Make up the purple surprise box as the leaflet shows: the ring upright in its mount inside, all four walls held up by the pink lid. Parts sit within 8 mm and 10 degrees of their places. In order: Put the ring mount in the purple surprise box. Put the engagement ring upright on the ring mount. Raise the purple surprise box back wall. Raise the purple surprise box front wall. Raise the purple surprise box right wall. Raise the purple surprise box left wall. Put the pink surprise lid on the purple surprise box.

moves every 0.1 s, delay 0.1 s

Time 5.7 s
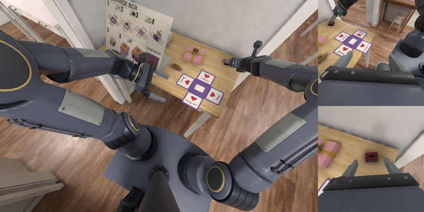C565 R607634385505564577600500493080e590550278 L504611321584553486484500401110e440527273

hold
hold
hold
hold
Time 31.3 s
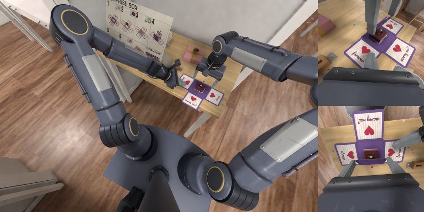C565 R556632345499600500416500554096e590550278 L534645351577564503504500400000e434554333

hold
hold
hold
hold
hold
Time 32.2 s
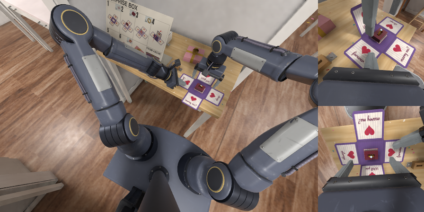C565 R556632345500600500416500554110e589550278 L534645351577564503504500400000e434554333

R492503486e503497494
R485504477e502494491
R481505469
R477505464
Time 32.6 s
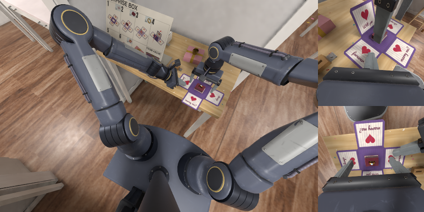C565 R552634340500600500416500554110e590549276 L534645351577564503504500400000e434554333

R476506462
R479506466
R482505470
R486504478
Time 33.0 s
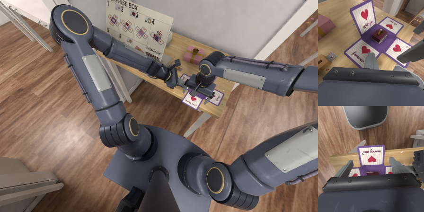C565 R542637323500600500416500554110e587543270 L534645351577564503504500400000e434554333

R490502485
R496501492e503500498
R499500496
hold
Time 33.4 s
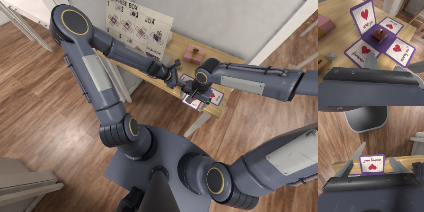C565 R538638318500600500416500554110e586541269 L534645351577564503504500400000e434554333

hold
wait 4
R498512499501501500500
R497523498501502500500
R498523498
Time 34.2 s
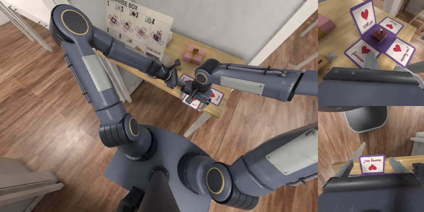C565 R538638318500600500416500555110e586542270 L534645351577564503504500400000e434554333

R499515499
R500508499
hold
hold
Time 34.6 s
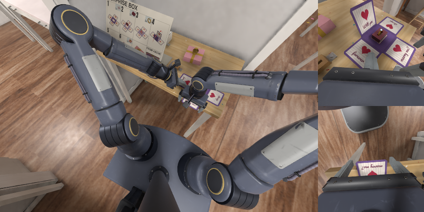C565 R537647317500600500417500556110e585544274 L534645351577564503504500400000e434554333

R500499499500500500497
hold
R500499499500500500497
R500499499500500500497
hold
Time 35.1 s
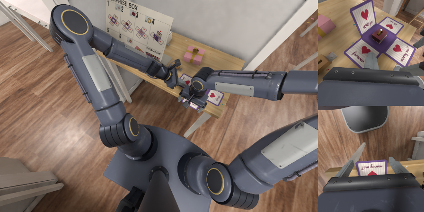C565 R537647317500600500417500556107e585544274 L534645351577564503504500400000e434554333

R500500499500500500497
hold
R500500499500500500497
R500499499
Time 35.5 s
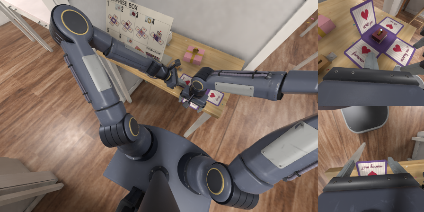C565 R537647317500600500417500556101e585544274 L534645351577564503504500400000e434554333

R500499499500500500497
hold
R500500499500500500497
hold
R500500499500500500497
R500499499500500500497
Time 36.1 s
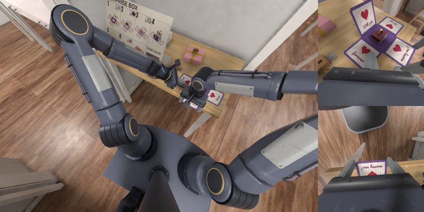C565 R537647317500600500417500556096e585544274 L534645351577564503504500400000e434554333

R500499499500500500497
R500499499500500500497
R500500499500500500497
R500500499500500500497
R500499499500500500508
R500497499
R501496499
R501495499
R501494499
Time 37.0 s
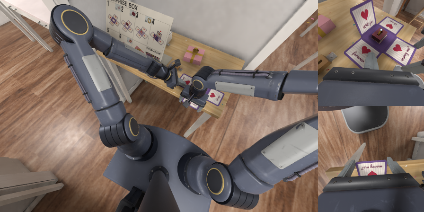C565 R537646317500600500417500556096e585544274 L534645351577564503504500400000e434554333

R500492500
R501491500
R501491501501501500508
R501491501
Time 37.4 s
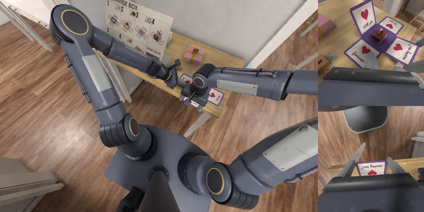C565 R537643317500600500417500556097e585543272 L534645351577564503504500400000e434554333

R502490502
R503489503500500500500
R503488504
R504487505
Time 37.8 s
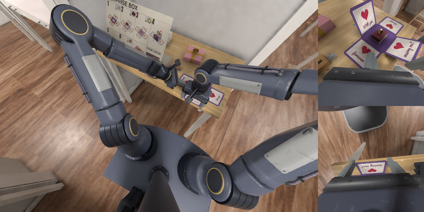C565 R538639319500600500417500556097e586542270 L534645351577564503504500400000e434554333

R505487506
R506487508e505501497
R507487509
R508487511
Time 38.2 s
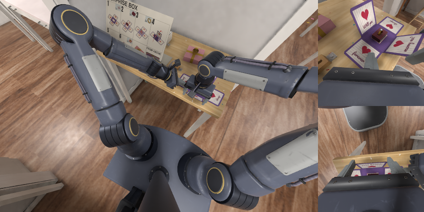C565 R541634322500600499417501555097e587542268 L534645351577564503504500400000e434553333

R509488513
R510490514
R511492515
R511493516
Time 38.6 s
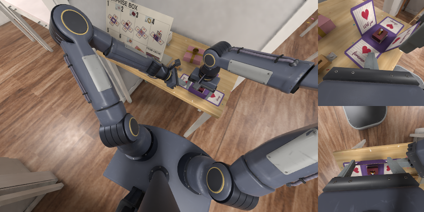C565 R545629328500600500417500556096e587543269 L534645351577564503504500400000e434553333

R512496517
R512498517
R511501516
R511503515
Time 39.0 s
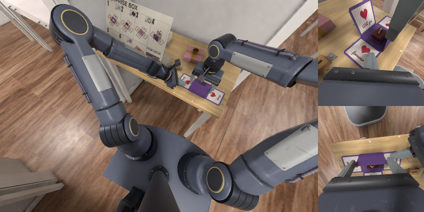C565 R550628336500600499417501556097e588545272 L534644351577564503504500400000e434553333

R510505514
R509506512
R507506510
R505506508501500500500
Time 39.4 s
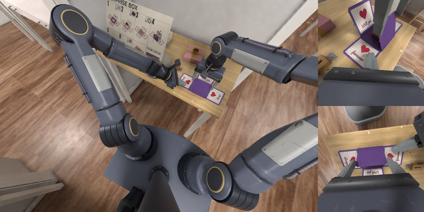C565 R554631342500600500417500556097e589548276 L534645351577564503504500400000e434553333

R504505505e504507506
R503504503
hold
hold
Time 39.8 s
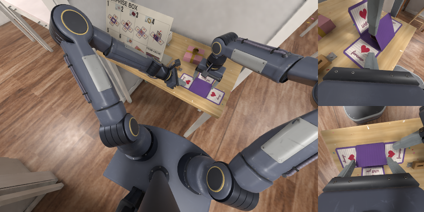C565 R555633344500600500417500556096e590550278 L534645351577564503504500400000e434553333

R500500499
hold
R500500499500500500514
hold
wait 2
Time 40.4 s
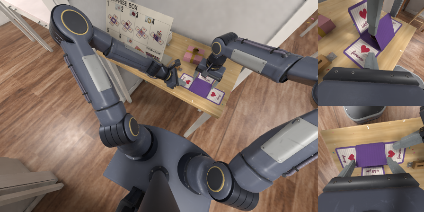C565 R555633344500600500417500556101e590550278 L534645351577564503504500400000e434554333

hold
hold
hold
R502500498500503500500
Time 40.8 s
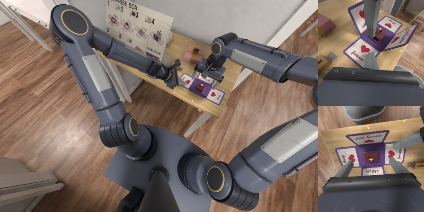C565 R555633344500600500417500556110e590550278 L534645351577564503504500400000e434554333

R504500497500507500500
R507500495500511500500
R508501493500514500500
R509501492500517500500
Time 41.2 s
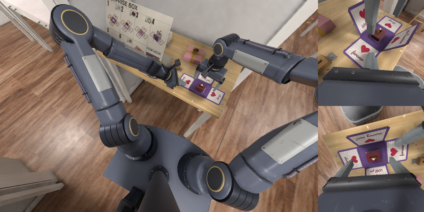C565 R557633343500600500423500564110e590549277 L534645351577564503504500400000e434554333

R511501492500518500500
R511501492500518500500
R511502492500518500500
R511502492500519500500
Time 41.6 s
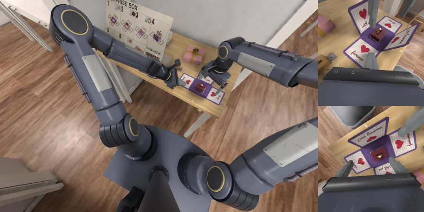C565 R562634340500600500445500584110e591547273 L534645351577564503504500400000e434554333

R511501492500519500500
R510501492500518500500
R511501492500518500500
R511501492500518500500e503498492
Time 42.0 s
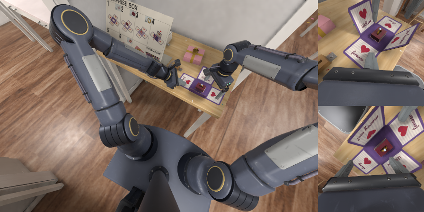C565 R567635337500600500471500596110e590545269 L534645351577564503504500400000e434554333

R511502492500518500500e504498493
R511501492501518500500
R510501492500518500500
R511502492500518500500
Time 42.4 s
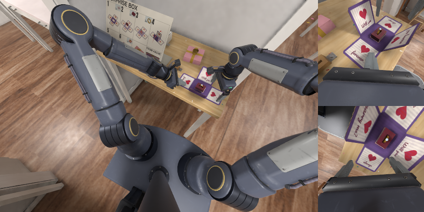C565 R572636333500600500499500600110e591543266 L534645351577564503504500400000e434554333

R510501493500518500500
R511501492500519500500
R510501492500518500500
R511501492500518500500
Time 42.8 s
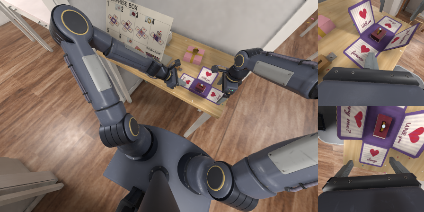C565 R576637331500600500523500597110e591541263 L534645351577564503504500400000e434554333

R511501492500518500500
R509502493500514500500
R506501495500511499500
R504500497500507499500
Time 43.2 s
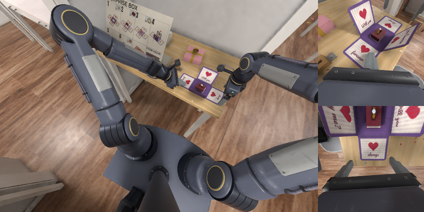C565 R581638327500600500549500587110e590540260 L534645351577564503504500400000e434554333

R502499497500504500500
R502500497500504500500
R502500498500503500500
hold
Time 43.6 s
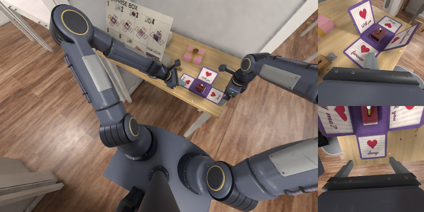C565 R582638327500600500555500583110e590539260 L534645351577564503504500400000e434554333

hold
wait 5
R501507501
R503515504500499500500
R503518504
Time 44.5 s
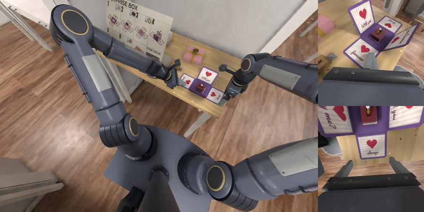C565 R582639327500600500556500583110e590540260 L534645351577564503504500400000e434554333

R502516503501499500500e506508509
R501512500e506507506
R500508499
R500504499
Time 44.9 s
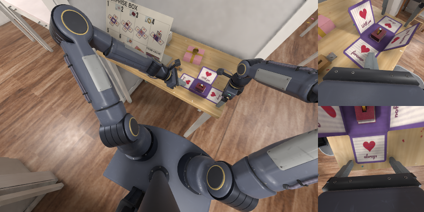C565 R583646328500600500554500584110e592543264 L534645351577564503504500400000e434554333

hold
hold
R500501499500500500494
hold
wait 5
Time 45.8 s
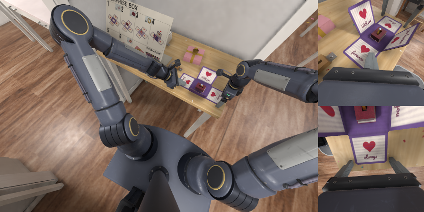C565 R583647328500600500554500584110e593543265 L534645351577564503504500400000e434554333

R500501499500500500494
hold
R500501499500500500494
hold
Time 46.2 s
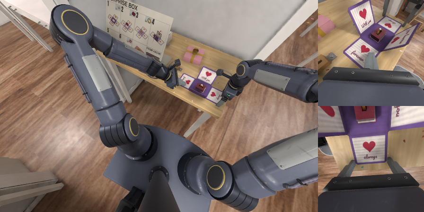C565 R583647328500600500554500584098e593543265 L534645351577564503504500400000e434554333

hold
R500500499499500499500
R500496500498500496494
R500492500496500493500
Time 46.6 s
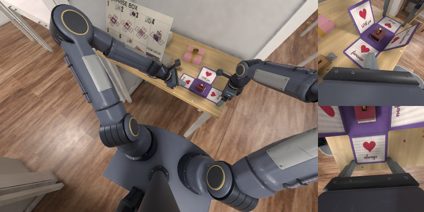C565 R583647328501600499554500584096e592543265 L534645351577564503504500400000e434554333

R499490500494500490500
R499490500493500489500
R498491500493500489500
R498492500494500491500
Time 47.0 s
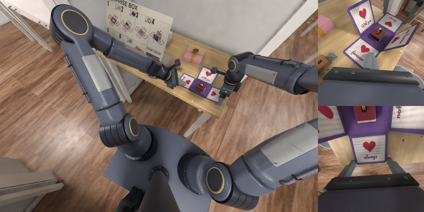C565 R583643329516598490554500584096e587543269 L534645351577564503504500400000e434554333

R498494500496500494500
R499498500500500499500
R501504499504500506500
R501509498507500512500
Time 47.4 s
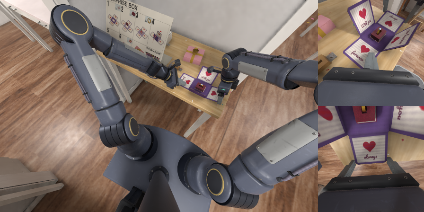C565 R583642329522597486554500584096e583543273 L534645351577564503504500400000e434554333

R501511497509500514500
R501508498507500511510
R501503499504500506508
hold
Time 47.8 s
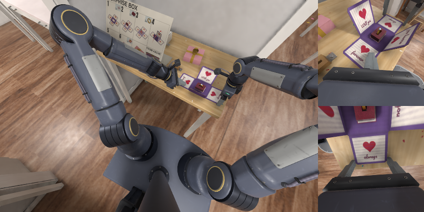C565 R583645328505600497554500584096e590543266 L534645351577564503504500400000e434554333

hold
hold
R500500499
R501501498501500501500
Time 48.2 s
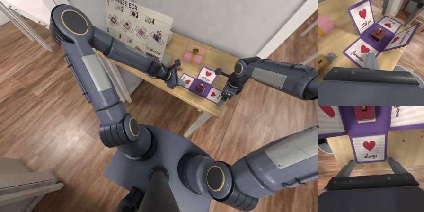C565 R583645328504600498554500584104e590543266 L534645351577564503504500400000e434554333

R502502498502500503500
R502503498502500504500
R501503498
R500502499
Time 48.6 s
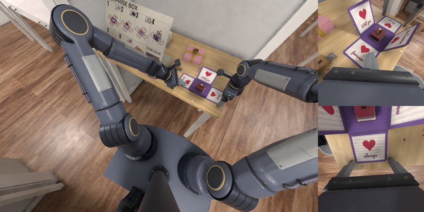C565 R584647328500600500554500584104e592543265 L534645351577564503504500400000e434554333

hold
hold
R500501499500500500494
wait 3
R500501499500500500494
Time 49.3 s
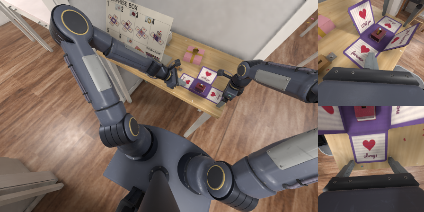C565 R584647328500600500554500584099e592543264 L534645351577564503504500400000e434554333

hold
R500501499500500500494
hold
hold
R500498499498500497508
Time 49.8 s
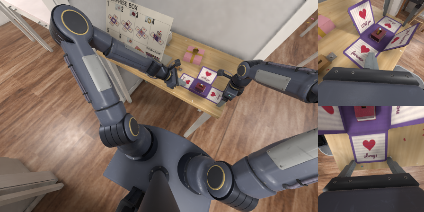C565 R584647328500600500554500584096e592543264 L534645351577564503504500400000e434554333

R500494499497500495500
R500492499495500493500
R499491500494500491500
R499491500493500490500
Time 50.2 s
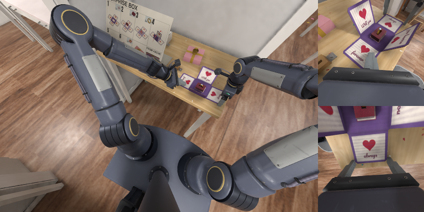C565 R584645328507600496555500584096e589542266 L534645351577564503504500400000e434554333

R498490500493500489500e489502514
R497490501493500489500
R497490501493499489500
R496491502493499490500
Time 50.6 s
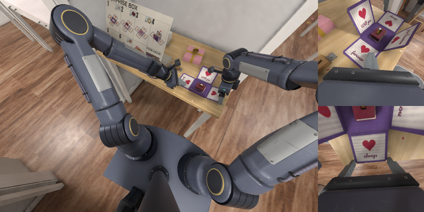C565 R583640328526595484555500584096e584543272 L534645351577564503504500400000e434554333

R495491502494500491500
R494491502495500492500
R494490502496500494500
R494491503
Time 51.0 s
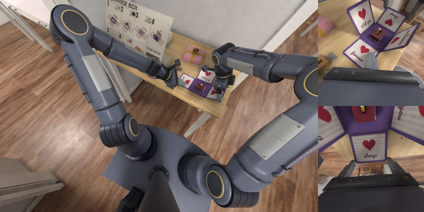C565 R582637329537590476555500584096e577544278 L534645351577564503504500400000e434554333

R492491504
R492491505501500503500
R491491505503500505508
R490491506505500508500
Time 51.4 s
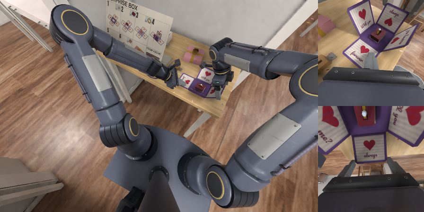C565 R578633331538589476554500584097e575544279 L534645351577564503504500400000e434554333

R488492506506500510500
R487493507507500511500
R486494508507500512500
R486496508508500513500
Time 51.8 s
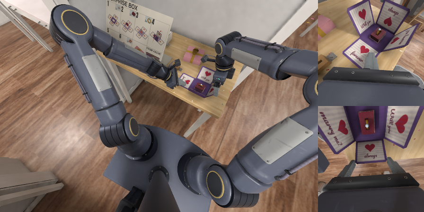C565 R573629335524596485554500584097e578542275 L534645351577564503504500400000e434554333

R486498508508501513500
R485499509509501514500
R484501509510500514500
R484503509510500515500
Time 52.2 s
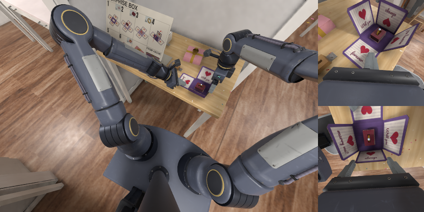C565 R567628339505600497555500584097e582541271 L534645351577564503504500400000e434554333

R485505509510500515500e517504492
R486506508509500515500
R489506507509500514500
R491506506508501513500
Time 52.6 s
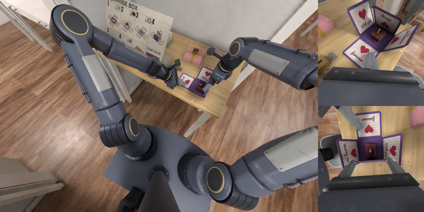C565 R560630343483598511554500584097e588542267 L534645351577564503504500400000e434554333

R492506505508501512500
R494505503507501510500
R496504502505500508500
R497503501504500506500
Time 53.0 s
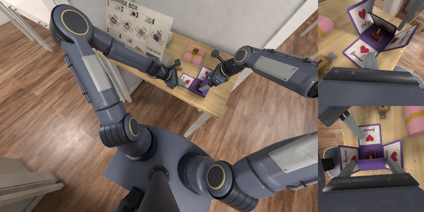C565 R557632345467592522554500584097e594544264 L534645351577564503504500400000e434554333

R498502501503500504500
R499501500502500504500
R501499498503500504500
R505496496503500504500
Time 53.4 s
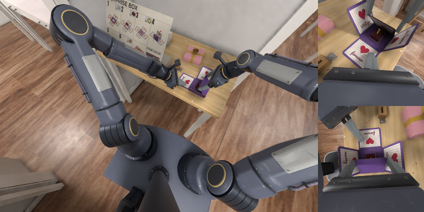C565 R556633346461589525554500584096e597546263 L534645351577564503504500400000e434554333

R508493494503500505500
R512492492504500506500
R515492490505500507500
R517493488505501507500
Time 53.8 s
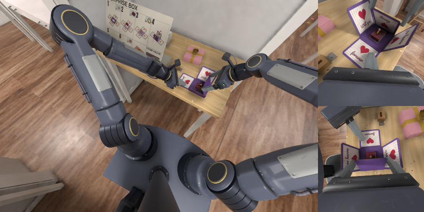C565 R560630343452583530554500584097e601546258 L534645351577564503504500400000e434554333

R519496487505501507500
R518499487505500507500
R517501488505500507500e518512482
R513502491503500505500
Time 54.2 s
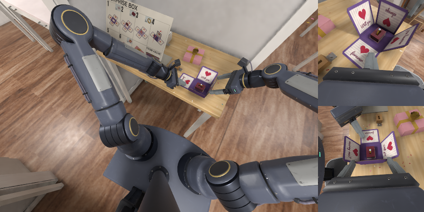C565 R567629339445575536555500584097e608549248 L534645351577564503504500400000e434554333

R510503493502500503500
R505502496
R501500498
hold
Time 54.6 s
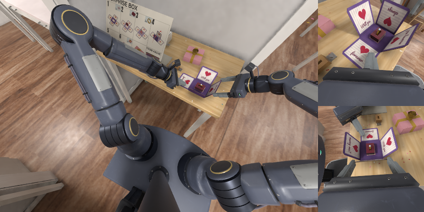C565 R572630336441570539555500584096e612552244 L534645351577564503504500400000e434554333

hold
L499494499501503504500
L498488500502506508500
L499487502503508512500
